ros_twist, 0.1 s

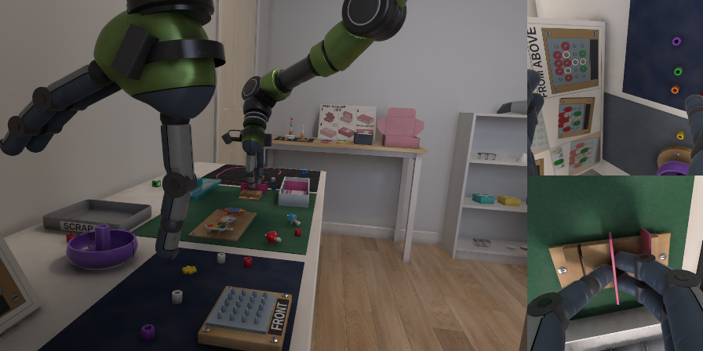R 482 -393 32, 0 -10 -99, 3 -99 10, 0, tips 0 -9 145, 12 8 147, -12 8 147. L 451 265 162, 50 0 -87, -87 0 -50, 126, tips 0 75 145, 12 -74 147, -12 -74 147. Base. Camera 257 520 233, 21 -96 -19, -97 -22 4

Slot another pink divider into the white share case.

right_twist: {linear: {x: 0.001, y: 0.003, z: 0.062}, angular: {x: 0.00, y: 0.00, z: 0.00}}
right_gripper: {position: 0.000}
right_thumb: {thumb_x: 0.000, thumb_y: 0.066, thumb_z: -0.043}
right_index: {index_x: 0.000, index_y: -0.052, index_z: -0.041}
right_middle: {middle_x: 0.000, middle_y: -0.052, middle_z: -0.041}
left_twist: {linear: {x: 0.000, y: 0.000, z: 0.000}, angular: {x: 0.00, y: 0.00, z: 0.00}}
left_gripper: {position: 0.126}
left_thumb: {thumb_x: 0.000, thumb_y: 0.000, thumb_z: 0.000}
left_index: {index_x: 0.000, index_y: 0.000, index_z: 0.000}
left_middle: {middle_x: 0.000, middle_y: 0.000, middle_z: 0.000}
cmd_vel: {linear: {x: 0.000, y: 0.000}, angular: {z: 0.00}}
